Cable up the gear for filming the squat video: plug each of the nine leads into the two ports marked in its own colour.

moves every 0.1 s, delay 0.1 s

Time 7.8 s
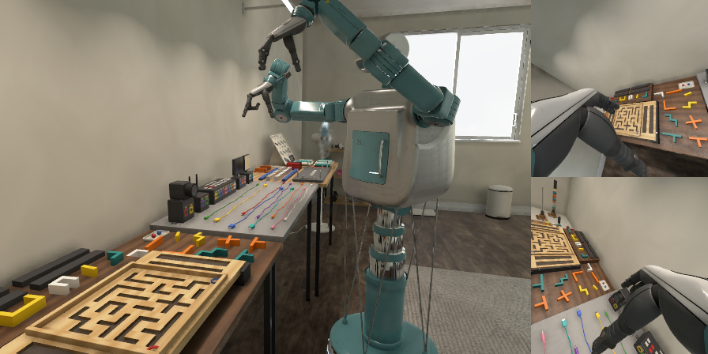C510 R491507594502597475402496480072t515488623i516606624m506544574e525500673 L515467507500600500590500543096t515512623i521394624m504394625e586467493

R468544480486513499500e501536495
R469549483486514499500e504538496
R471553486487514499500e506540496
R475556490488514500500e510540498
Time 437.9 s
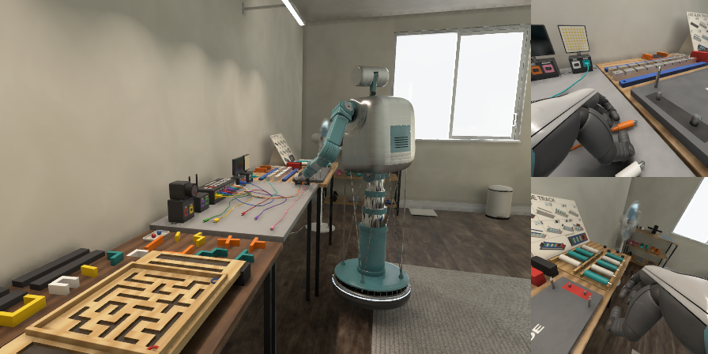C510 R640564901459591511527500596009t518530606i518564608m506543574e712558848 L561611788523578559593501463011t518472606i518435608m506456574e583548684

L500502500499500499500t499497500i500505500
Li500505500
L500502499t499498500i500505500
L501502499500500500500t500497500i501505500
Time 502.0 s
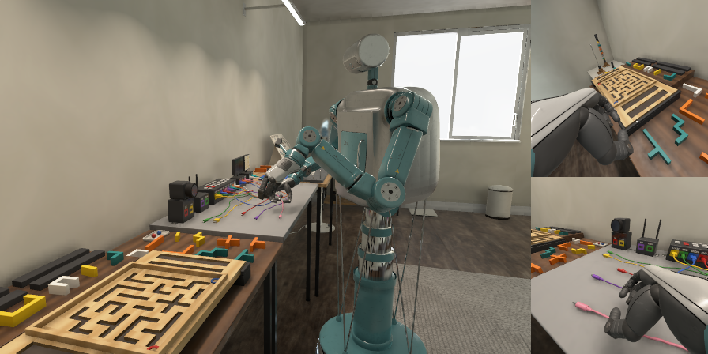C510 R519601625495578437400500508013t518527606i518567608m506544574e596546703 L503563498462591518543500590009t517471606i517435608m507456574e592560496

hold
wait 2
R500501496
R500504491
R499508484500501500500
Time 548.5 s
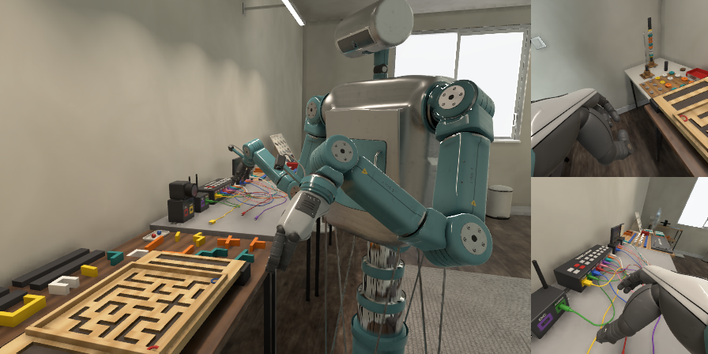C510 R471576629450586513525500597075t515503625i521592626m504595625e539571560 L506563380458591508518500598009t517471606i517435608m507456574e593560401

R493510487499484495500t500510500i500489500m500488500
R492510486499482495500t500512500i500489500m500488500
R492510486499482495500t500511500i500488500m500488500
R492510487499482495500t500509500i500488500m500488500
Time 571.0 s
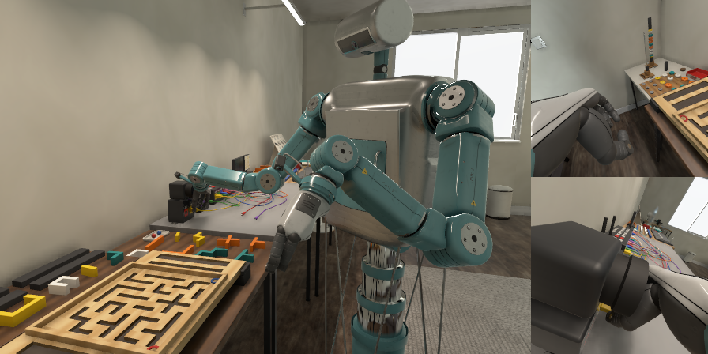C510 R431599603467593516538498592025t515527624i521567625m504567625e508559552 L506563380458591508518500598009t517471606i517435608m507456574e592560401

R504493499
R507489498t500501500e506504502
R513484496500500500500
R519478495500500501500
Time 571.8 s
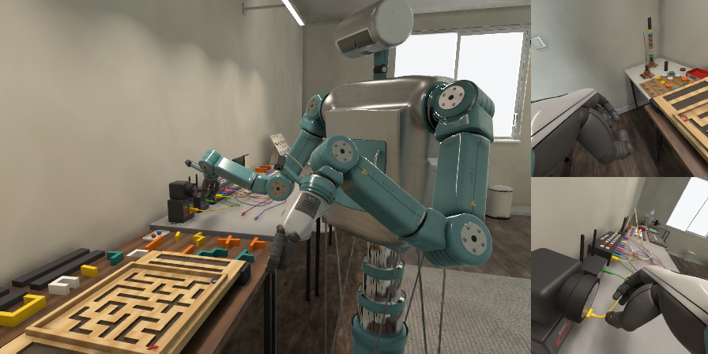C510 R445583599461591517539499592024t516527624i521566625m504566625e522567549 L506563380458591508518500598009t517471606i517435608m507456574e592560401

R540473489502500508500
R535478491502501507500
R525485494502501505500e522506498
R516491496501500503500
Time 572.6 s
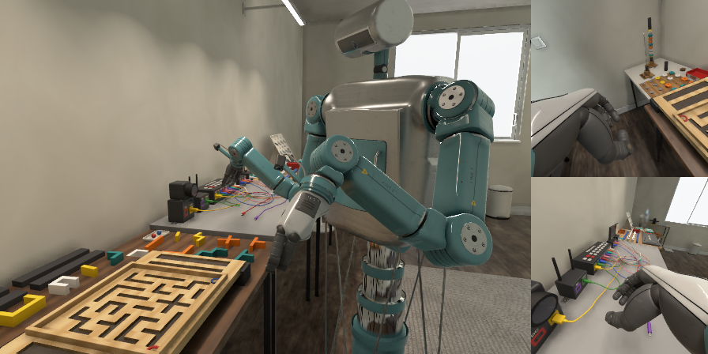C510 R464570594450584521539501592024t516527624i521566625m504566625e536572546 L506563380458591508518500598009t517471606i517435608m507456574e592560401

R500499500t499496501i499506502m500496498
Rt499485502i498519503m501484486
Rt499471501i496531500m502479470
Rt500467498i495531496m502482461
Rt500476497i496520496m501494467
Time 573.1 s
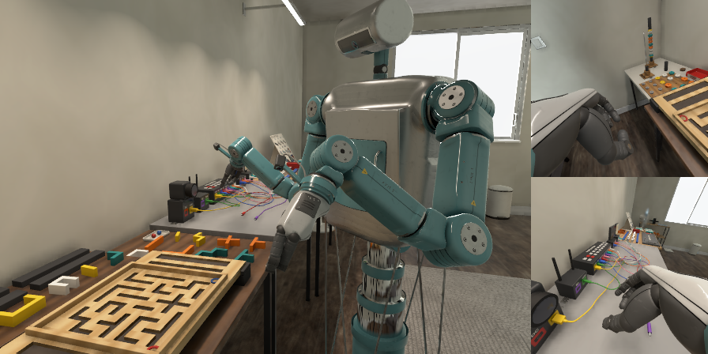C510 R464570594450584521539500592048t515506627i518591627m505546602e536572546 L506563380458591508518500598009t517471606i517435608m507456574e592560401

Rm501499481
hold
Rm500500497
Rt500506501i500498501
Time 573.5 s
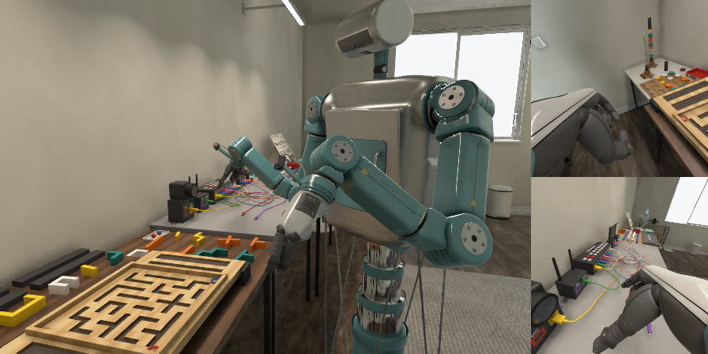C510 R464570594450584521539500592071t515489623i515605624m506543575e536572546 L506563380458591508518500598009t517471606i517435608m507456574e592560401

R501502502501498500500t500512501i500492501
R502503504501496500500t501514500i500489502
R504506508500492501500t500512495i500488500
R505508511500488501500t500511489i500488492
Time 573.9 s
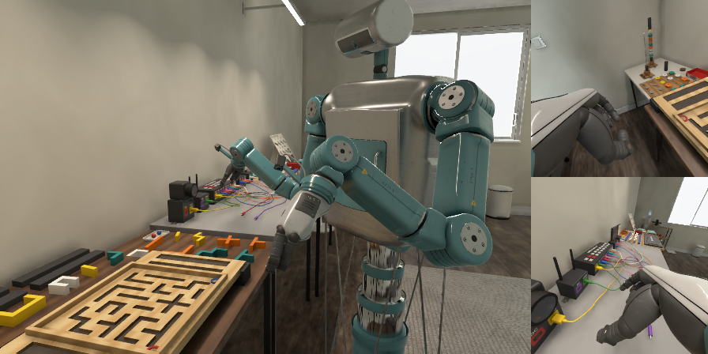C510 R464572596448584518533500594050t515504623i515594626m506543575e540573548 L506563380458591508518500598009t517471606i517435608m507456574e592560401

R507510514500484501500t501512484i500489488
R508511516500482501500t501510487i501489484e537499530
R508512517501481501500t501511492i501490489e544494543
R508512518501481501500t501510497i501490494e543489541
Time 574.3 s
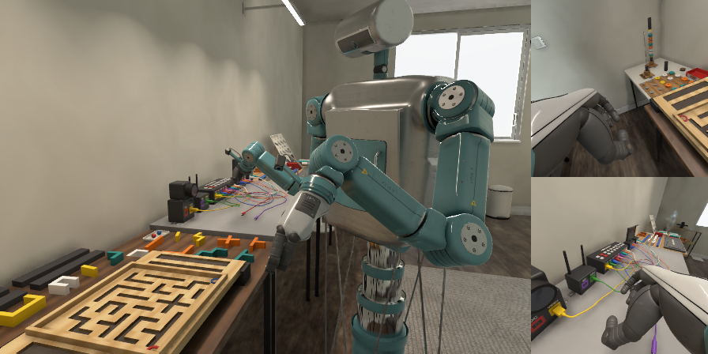C510 R467576602444583505508500600027t516518607i516577609m506543575e555572560 L506563380458591508518500598009t517471606i517435608m507456574e592560401

R508512517500481501500t500505499i501491499e538488531
R507512517499481501500t500501500i501495500e534486526
R508512517499481502500i501496500e532484525
R508512517500481502500i500498500e530481526
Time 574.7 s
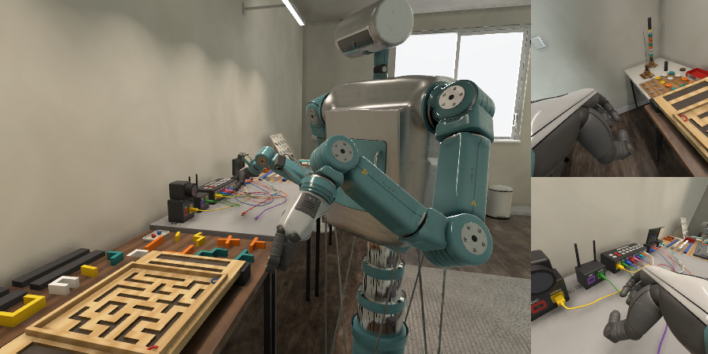C510 R471581609444582489480500598018t517523607i517569608m506543575e570566572 L506563380458591508518500598009t517471606i517435608m507456574e593560401

R508512517500481501500t501503500
R507512517499481501500t500501500i500499500
R508512517499481501500t500505498i501494498m500500498
R508512516499481501500t500501500i500499500m500500499
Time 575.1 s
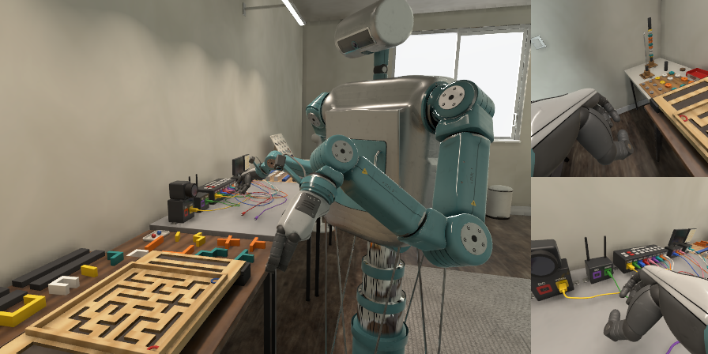C510 R474587615448581473454500589015t517525606i518566607m506543574e580556585 L506563380458591508518500598009t517471606i517435608m507456574e592560401

R507512516499481502500t500504499i500496499m500500499
R507512517499481501500t500500501i499503501m500500501
R508512518499482501500e497471528
R508512518499482501500e490487516
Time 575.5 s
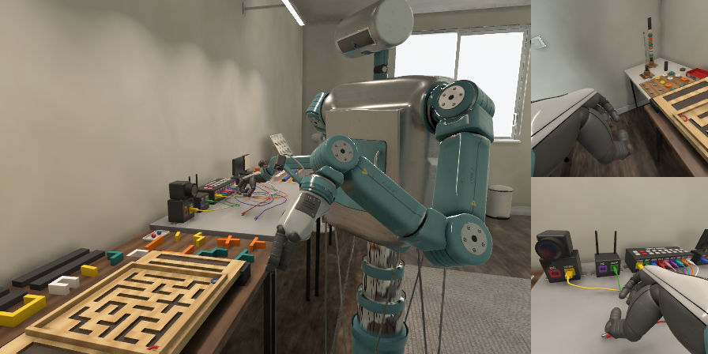C510 R478592623458580457429500570013t517527606i517567608m506543574e582541599 L506563380458591508518500598009t517471606i517435608m507456574e592560401

R507512517499482501500i500501500e484500508
R506511516499481501500
R506511516499480501500
R506511516499481501500
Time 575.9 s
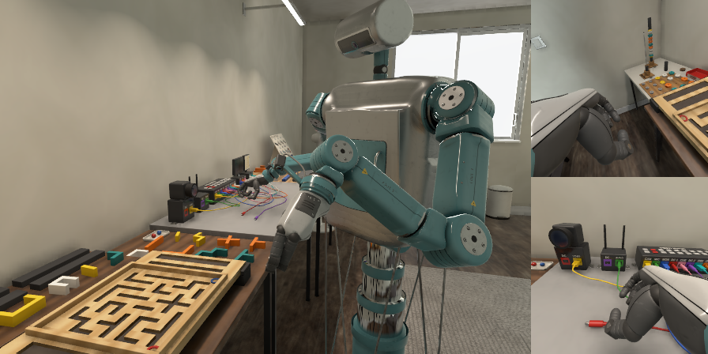C510 R481597629469579447414500551014t517527607i517567608m506543574e573543602 L506563380458591508518500598009t517471606i517435608m507456574e592560401

R506510515500483501500
R506509513500486500500
R504507509500490500500
R502504506500493500500
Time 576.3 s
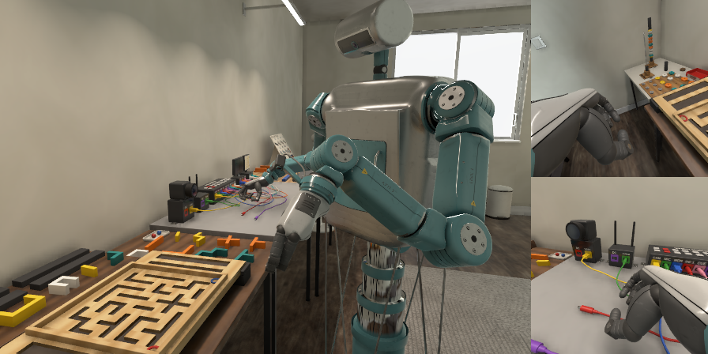C510 R484600634479578441405499532014t517527607i517567608m506543574e560543605 L506563380458591508518500598009t517471606i517435608m507456574e592560401

hold
R501501501
hold
hold
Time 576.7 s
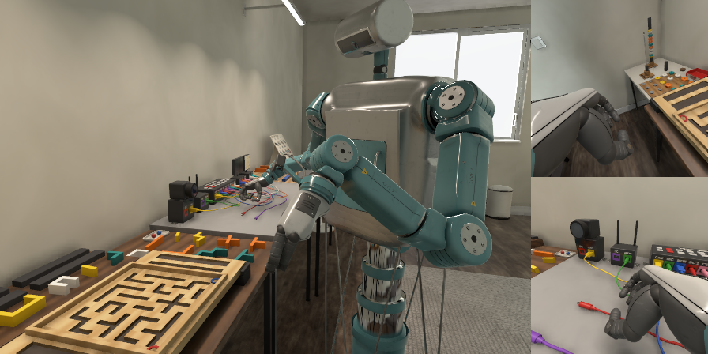C510 R484601635481578440404499529014t517527607i517567608m506543574e558542606 L506563380458591508518500598009t517471606i517435608m507456574e592560401

hold
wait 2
R499502496
R497504492
R495507486500499500500
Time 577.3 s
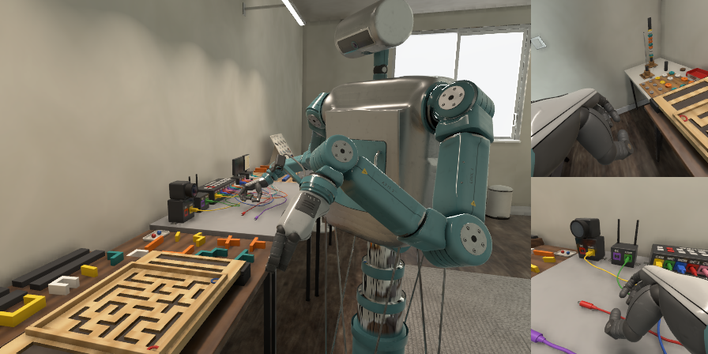C510 R484602633481578440404499529014t517527607i517567608m506543574e559543605 L506563380458591508518500598009t517471606i517435608m507456574e592560401

R493509481500498500500
R492512478
R492513477500499500500
R493512478499499500500
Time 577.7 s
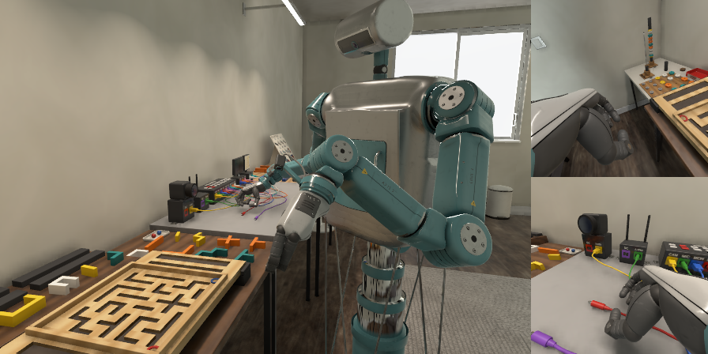C510 R480606624483578440404499527014t517527607i517567608m506543574e560547602 L506563380458591508518500598009t517471606i517435608m507456574e592560401

R494512481
R496511488500499500500
R498509493
R499506497
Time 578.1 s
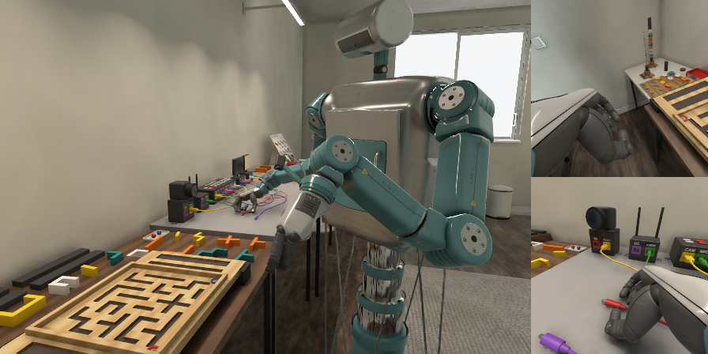C510 R479611619484578439403500526014t517527607i517567608m506543574e560550599 L506563380458591508518500598009t517471606i517435608m507456574e592560401

R499504498
R500503499
hold
hold
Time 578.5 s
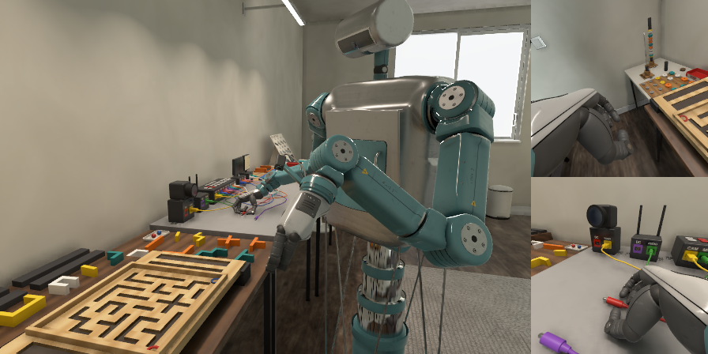C510 R479611618483578439403500526014t518527606i517567608m506543574e559550599 L506563380458591508518500598009t517471606i517435608m507456574e592560401

hold
Rt500505500i500495500
hold
hold
Ri501495500
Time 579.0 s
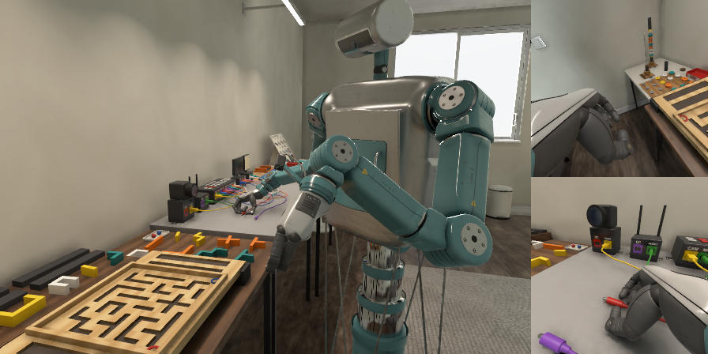C510 R478611618483578439403500526008t518531606i518563607m506543574e559550599 L506563380458591508518500598009t517471606i517435608m507456574e592560401

hold
Rt499502500i500495500
Rt499503500i500495500
hold
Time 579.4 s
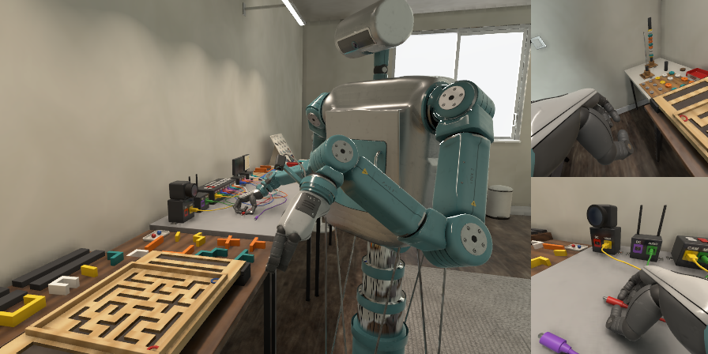C510 R478612618483578439403500526003t518533606i518558608m506543574e559550599 L506563380458591508518500598009t517471606i517435608m507456574e592560401

Rt499499500
Rt500507496i501493496m500500499
Rt501515492i503486491m500500497
Rt502521488i504482487m500500497
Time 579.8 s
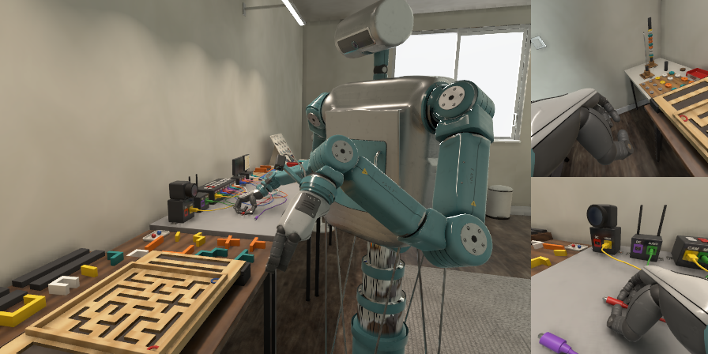C510 R478612618483578439403500526000t518535605i519556607m506543572e559550599 L506563380458591508518500598009t517471606i517435608m507456574e592560401

R500500500i504482487m500500497
R500499500t502520488i504481487m500500497
R500496500t502519489i504482488m500500497
R500491500t502514492i503485491m500500497
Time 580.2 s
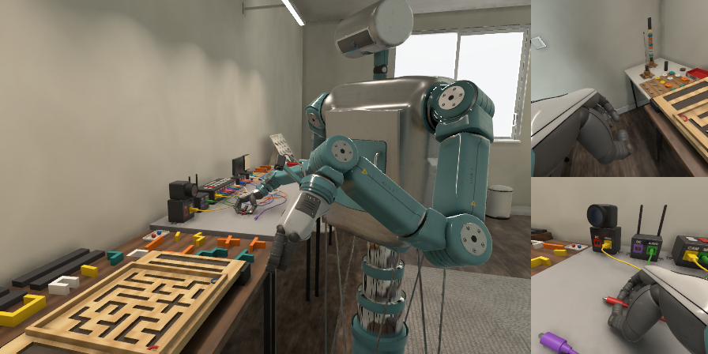C510 R479611618484578439403500526000t518535606i519556608m506543568e560550599 L506563380458591508518500598009t517471606i517435608m507456574e592560401

R500487500t501510494i502489493m500500497
R500484500t501509495i502491494m500500497
R500485500m500500497
R500488500e505492505
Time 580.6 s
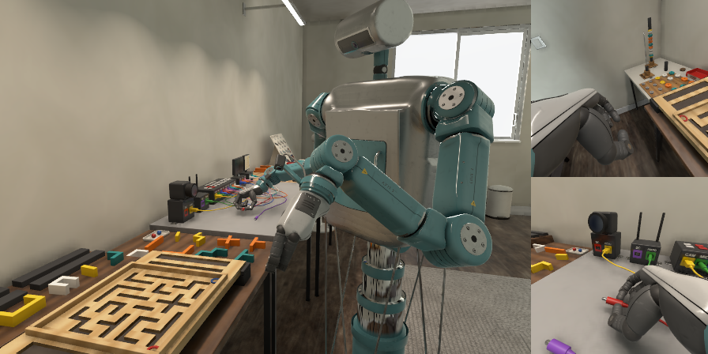C510 R478605618484578439403500526000t518535606i519556608m506543565e563548601 L506563380458591508518500598009t517471606i517435608m507456574e592560401

R500493500i501491495m500501498
hold
hold
R500500500
hold
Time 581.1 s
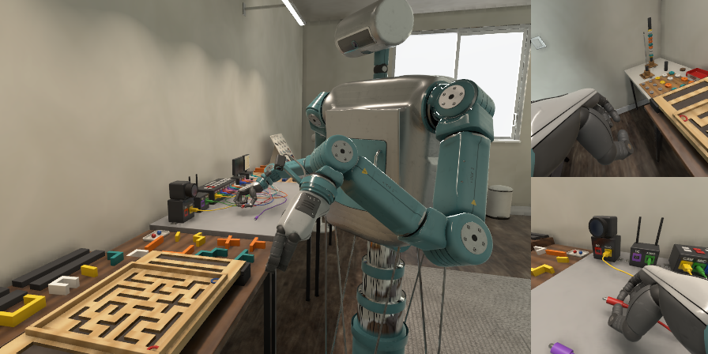C510 R479603618484578439403500526000t517535606i519556608m506544563e564546601 L506563380458591508518500598009t517471606i517435608m507456574e593560401

R500499499500501500500
R498498498500503500500
R496496497500506500500
R495494495501510500500
R493492493501513500500
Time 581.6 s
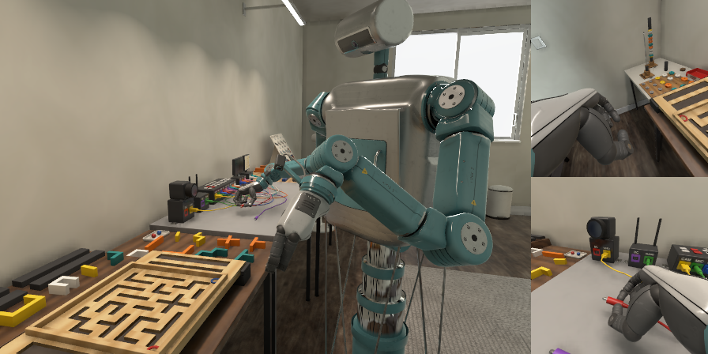C510 R477602617480578441405500532000t517535606i519556608m506544563e568546601 L506563380458591508518500598009t517471606i517435608m507456574e593560401

R491491491501516501500
R490492490502518501500
R490493489502519501500t501510495i502490494m500501500
R490494488501518501500
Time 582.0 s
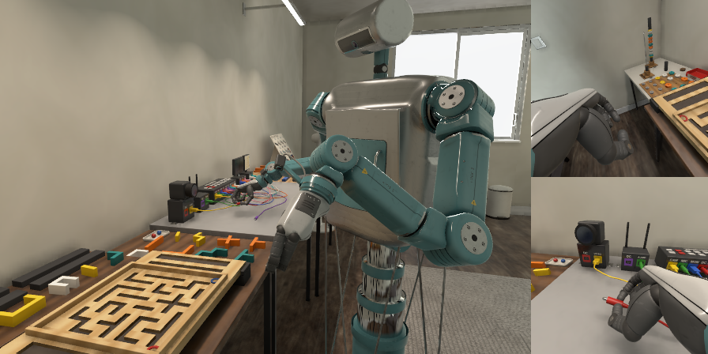C510 R473599614466579450416498554000t517535606i519556608m506544563e575544600 L506563380458591508518500598009t517471606i517435608m507456574e593560401

R489494488500518501500t502512494i503488493
R488495489501518501500t502514492i503486491
R488495491502519500500t502511494i502489494m500500499
R489496491502519500500t502509495i502491495
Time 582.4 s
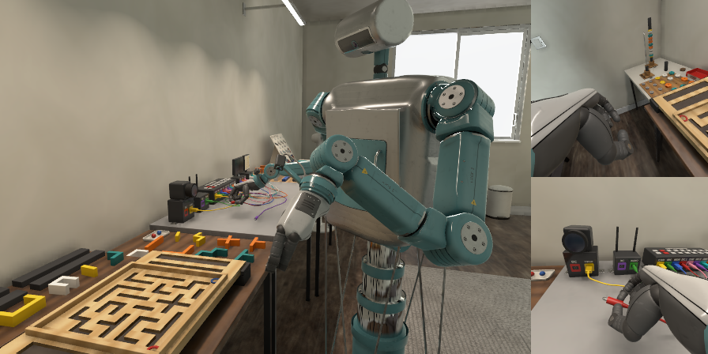C510 R468596609453580461432496574000t517535606i519556608m506545563e576554589 L506563380458591508518500598009t517471606i517435608m507456574e593560401

R489497491502519500500t502510495i502490494
R489497490502519500500e480531456
R488498490502519499500t501511494i502489493e476526457
R488499489502519499500t501509495i502491495e473522456
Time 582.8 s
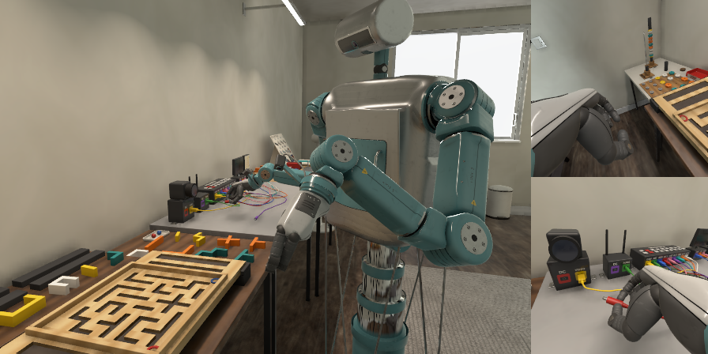C510 R462595605444580480459495591001t518535606i520556608m506545562e568568570 L506563380458591508518500598009t517471606i517435608m507456574e592560401

R488500489502519499500t501510495i501490494
R488501488502519499500t502513493i499488492m500500501e470512460
R487501488502518499500t503515492i501486491e472507469
R487501488502518498500t503514492e473504476
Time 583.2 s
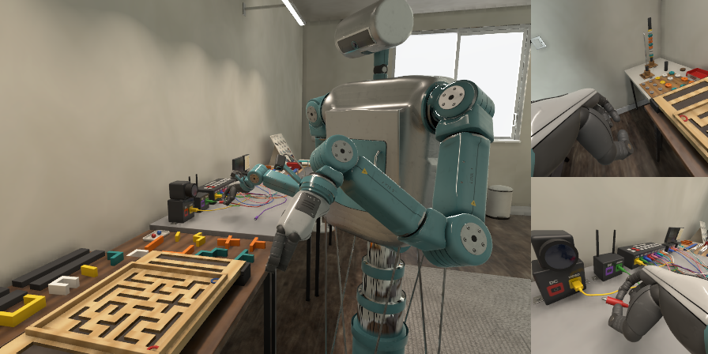C510 R457595601442581497485493599000t517535606i520556608m506545563e556573554 L506563380458591508518500598009t517471606i517435608m507456574e592560401

R486501488502519498500t503510495i501490494m500500499e472502481
R485501487502519498500t502509495i502491495e470500485
R483502485502518498500e467498487
R480504483502517498500e465495492
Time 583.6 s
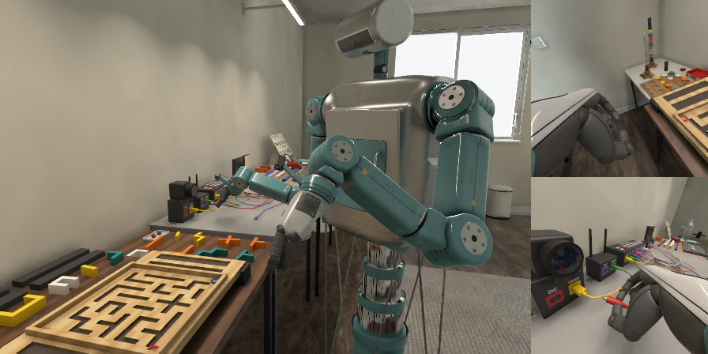C510 R450596595446583514512491599001t518535606i521556608m506545562e543573547 L506563380458591508518500598009t517471606i517435608m507456574e592560401

R477507482503516498500m500500501e463493499
R477508485502513498500e464491504
R478510490501510498500e468491506
R482510495500506499500e474491507
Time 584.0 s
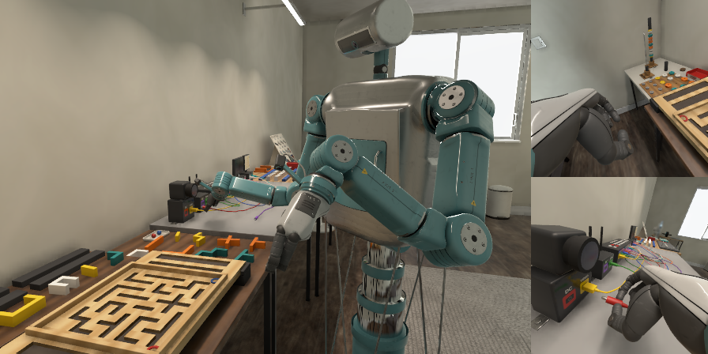C510 R442599590452583526530487595001t518535606i521556608m506545563e529570547 L506563380458591508518500598009t517471606i517435608m507456574e593560401

R486509499e483493508
R490507502500500500500e489495506
R494506502e493497503
R496503501e496499501
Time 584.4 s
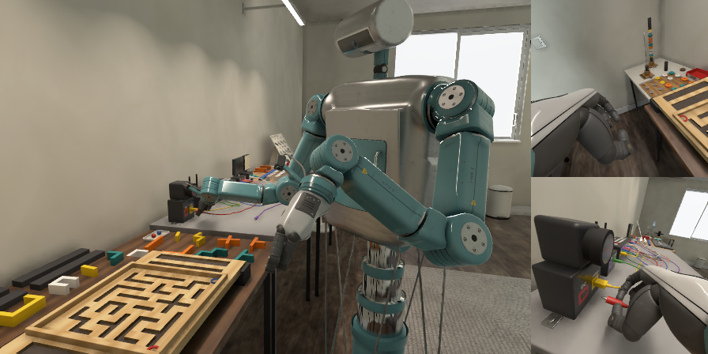C510 R437602590453584529533486593001t518535606i521556608m506545563e523568550 L506563380458591508518500598009t517471606i517435608m507456574e593560401

Re498500500
hold
hold
hold
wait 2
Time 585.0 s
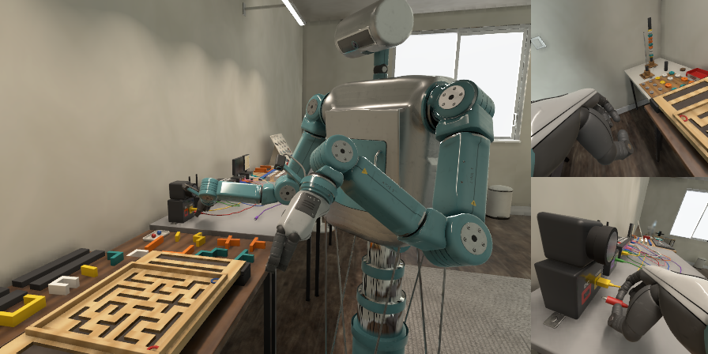C510 R436603590453584529533486594001t518535606i521556608m506545563e523568550 L506563380458591508518500598009t517471606i517435608m507456574e593560401

hold
R498501500500501500500
R495502501499503500500
R492502502499504500500
R490502503499504500500
R489502503499504500500
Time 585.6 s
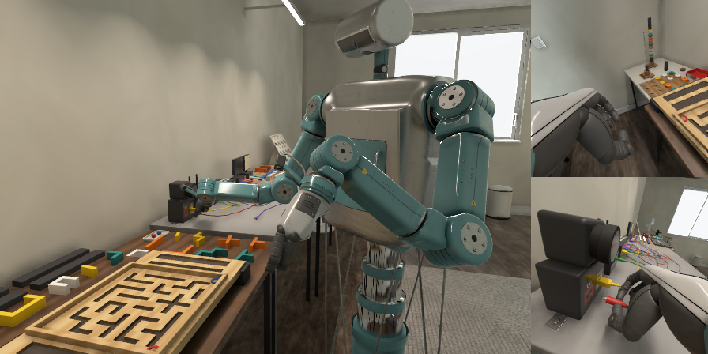C510 R433604591454584530537487592001t518535606i521556608m506545563e518565549 L506563380458591508518500598009t517471606i517435608m507456574e593560401

R490502502499504500500
R492501502t503510495
R494500502500501500500
R495499502
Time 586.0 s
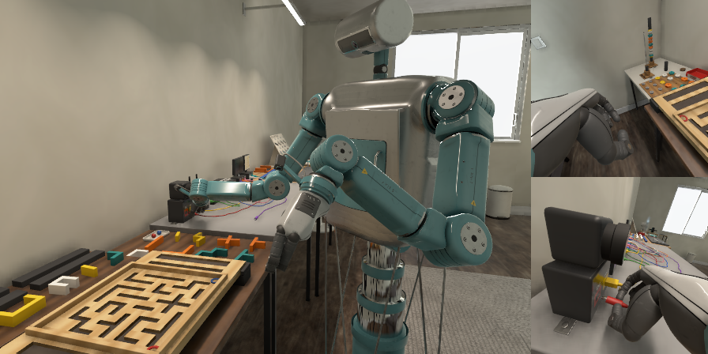C510 R430604592456584531541488591001t518535606i521556608m506545563e513562548 L506563380458591508518500598009t517471606i517435608m507456574e593560401

R496499501501499500500
R497498500
R497497500501499499500
R496497500501499499500t502512494i500489493
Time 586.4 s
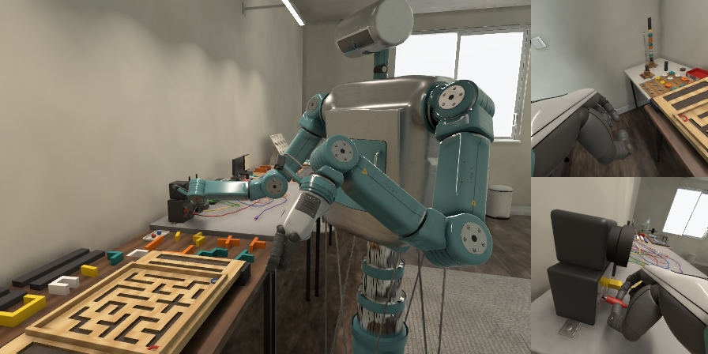C510 R428604592456584531540487591001t519535606i521556608m506545563e512562549 L506563380458591508518500598009t517471606i517435608m507456574e593560401

R496498501501499500500t503514492i501487491
Rt503516491i501485490
Rt503518489i501483488
Rt504520488i504482488
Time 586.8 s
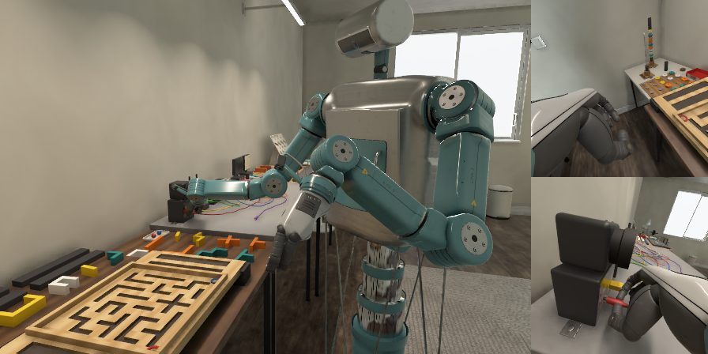C510 R428603592456584532539486591000t518535606i519556608m506545563e511561549 L506563380458591508518500598009t517471606i517435608m507456574e593560401

Rt504521487i504482487
hold
hold
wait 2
R498498501500501501500t505525483i506478483
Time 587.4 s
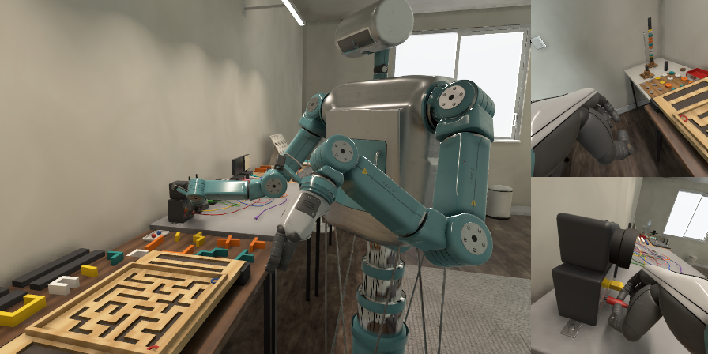C510 R428604592456584532539486591000t518535606i519556608m506545563e511561549 L506563380458591508518500598009t517471606i517435608m507456574e593560401

R497498501501502502500t505526482i506477482
R495497501t505527481i506476481
R494497502
R494496503500501501500t506527480
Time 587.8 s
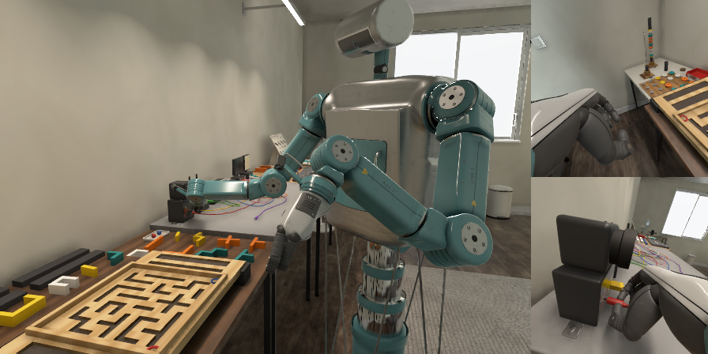C510 R427603592456583533541486590000t517536606i518556608m506545563e510561548 L506563380458591508518500598009t517471606i517435608m507456574e593560401

R493496503
R492496503501501502500
R491496503
R491496503
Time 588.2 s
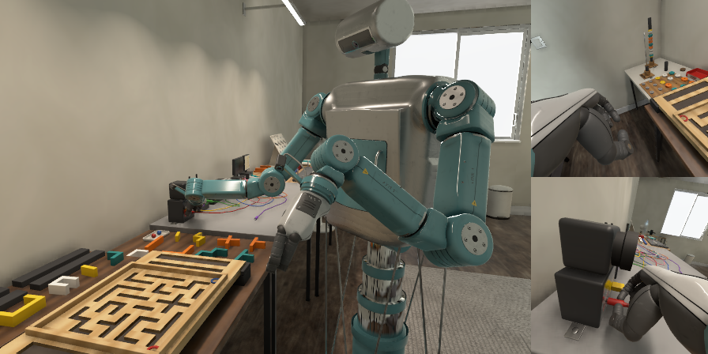C510 R426602592455583534542486590000t517536606i518557609m506545563e509560548 L507563380458591508518500598009t517471606i517435608m507456574e593560401

R491496503t505526481i507474478
hold
hold
hold
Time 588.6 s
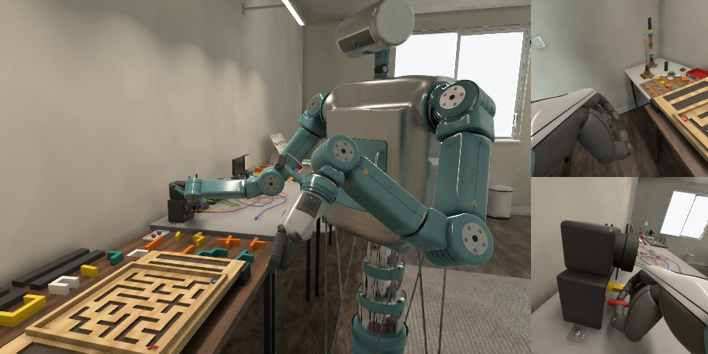C510 R426602592455583534542486590000t514537606i518557609m506545563e508559548 L507563380458591508518500598009t517471606i517435608m507456574e593560401

hold
R493498502500500501500
hold
hold
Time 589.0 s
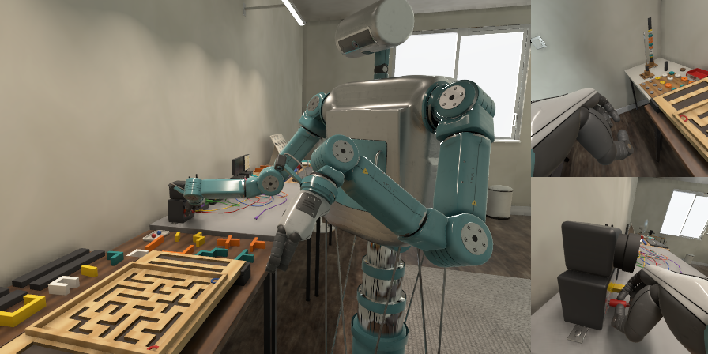C510 R425602592455582534542486590000t513537605i518557610m506545563e508559548 L507563380458591508518500598009t517471606i517435608m507456574e593560401

R494499502
R494500502
R493501502
R492502502
R491502502
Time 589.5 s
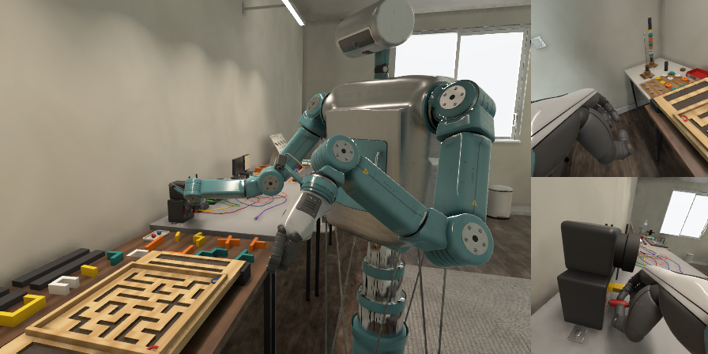C510 R425603593455582534542486590000t514537605i518557609m506545563e508559548 L507563380458590508518500598009t517471606i517435608m507456574e593560401

R492500502
hold
hold
hold
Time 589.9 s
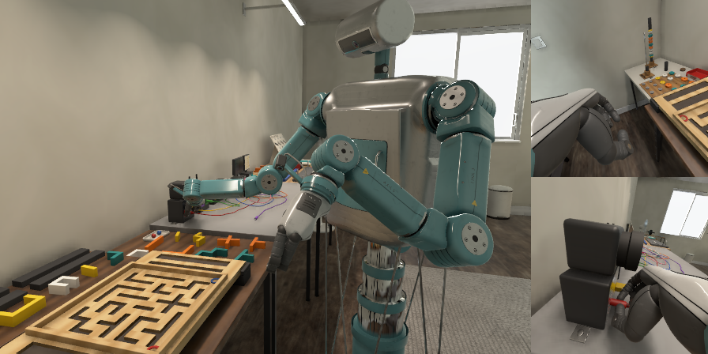C510 R424603593455582534542486590000t514537605i518557609m506545563e507558548 L507563380458591508518500598009t517471606i517435608m507456574e593560401

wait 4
R496499501t504514492i503484490
R498499500t500499500i500499500
R498499500i500501500
Rt500498500i499502500
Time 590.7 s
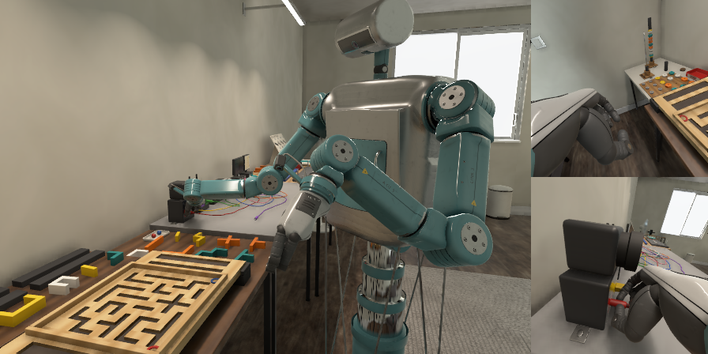C510 R424603593454582534542486590000t514536605i518558610m506545563e507559548 L506563380458591508518500598009t517471606i517435608m507456574e592560401

R500500499t500498500i499502500
R502498499t500497500i500502500
R504494499t501493501i499507498m500499504
R507489499t503495501i500506498m500498507
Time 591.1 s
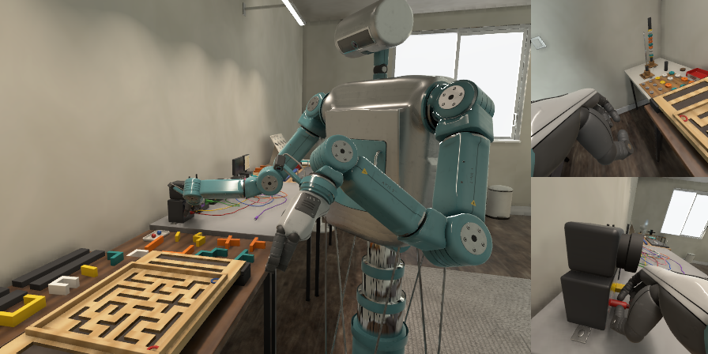C510 R425601592454582534542486590006t514532606i518562609m506545564e508559548 L506563380458591508518500598009t517471606i517435608m507456574e593560401

R512485498500499500500i500503499m500498508
R517484498500497499500t502500500m500500506
R520485500499494498500t501500500i500499500m500500504
R523487503498491496500t501500500m500501503
